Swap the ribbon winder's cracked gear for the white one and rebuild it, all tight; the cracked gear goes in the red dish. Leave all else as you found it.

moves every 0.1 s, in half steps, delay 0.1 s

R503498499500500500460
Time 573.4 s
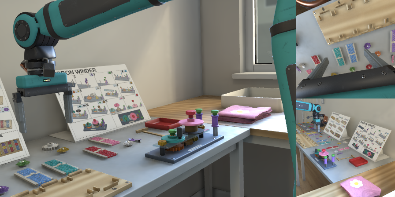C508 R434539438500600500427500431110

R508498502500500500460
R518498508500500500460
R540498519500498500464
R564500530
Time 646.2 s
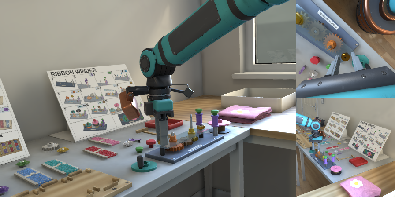C508 R506563469500600500511500401035

R500498500500632500500
R500498500500632500500
R501498498502630501500
R501498498502632501500
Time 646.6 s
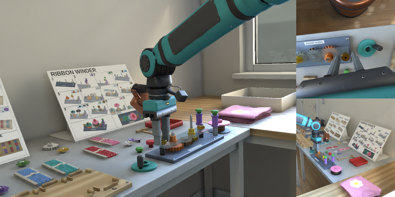C508 R506563469500600499435500424035

R501498498500632500500
R501498498500632500500
R501498498500630500500
R501496498501630498500
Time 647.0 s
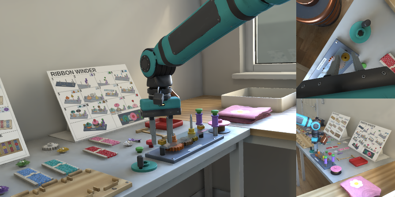C508 R506563469500600500400500505035

R501496498500632500500
R500498500500632500500
R503498499500632500500
R503498499500630500500
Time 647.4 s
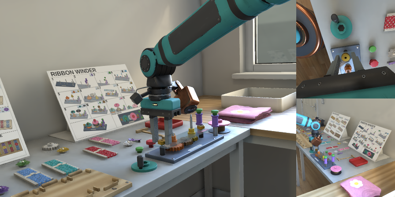C508 R506563469500600500435500576035

R501498498500630500500
R501498498500632500500
R501498498498632499500
R501498498498624499500
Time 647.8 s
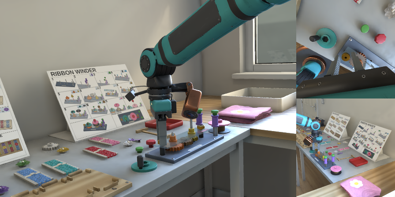C508 R506563469500600501501499600035

R500498500500598500500
R500498500500566500500
R501498498500534500500
R501498498500512500465
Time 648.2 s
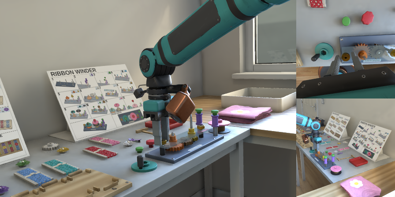C508 R506563469500600500556500583035

hold
hold
hold
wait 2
R501498498500456500500
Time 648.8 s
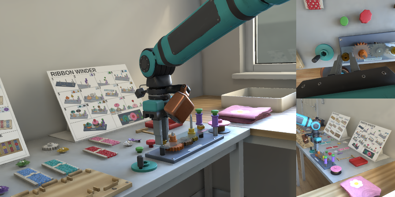C508 R506563469501600500557500582022

R501498498499410502500
R501498498500376500500
R501498498500370500500
R501498498500370500500
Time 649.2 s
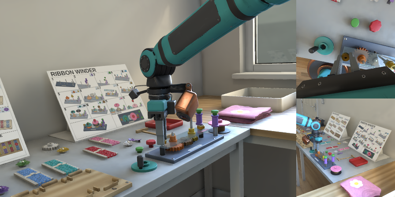C508 R506563469500600500517500599022

R501498498500370500500
R501498498500368500500
R501498498500368500500
R501498498500368500500
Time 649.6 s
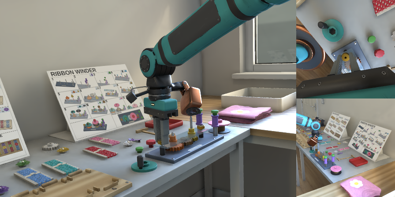C508 R506563469500600500432500574022

R501498498500368500500
R501498498500368500500
R501498498500368500500
R501498498500368500500
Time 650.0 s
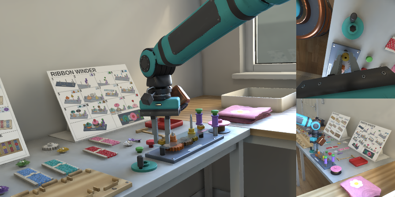C508 R506563469500600500400500501022

R501498498500368500500
R501498498500370500500
R501498498500370500500
R501498498500368500500
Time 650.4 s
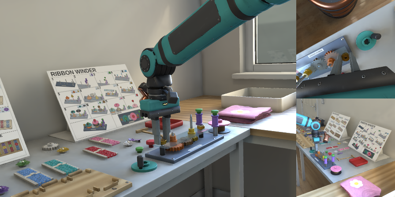C508 R506563469500600500430500428022

R501498498500368500500
R501498498500368500500
R501498498500370500500
R501498498500368500500
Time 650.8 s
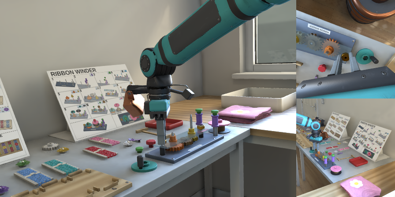C508 R506563469500600500505500400022

R501498498500368500500
R501498498500368500500
R501498498500368500500
R501498498500368500500
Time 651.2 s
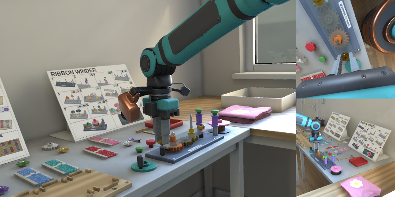C508 R506563469500600500576500435022

R501498498500370500500
R501498498500388500500
R501498498500414500500
R501498498500448500500
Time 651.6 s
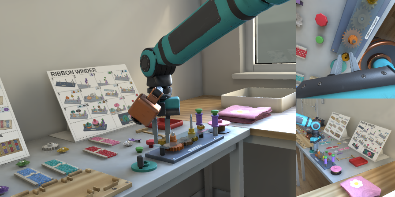C508 R506563469500600500600500504022

R501498498500474500513
hold
hold
R501498498500530500500
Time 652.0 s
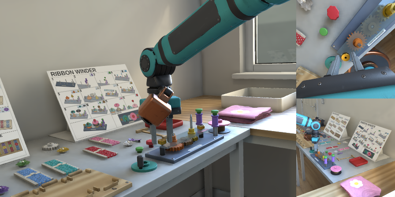C508 R506563469500600500598500521035

R501498498500574500500
R501498498500610500500
R501498498500626500500
R501498498500630500500
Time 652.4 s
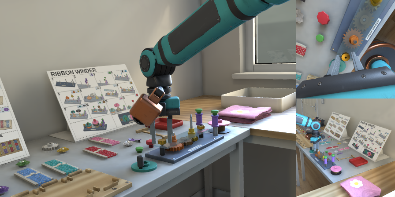C508 R506563469500600500599500486035

R501496498502632501500
R503496499502632501500
R503498499502632501500
R501498498500632500500
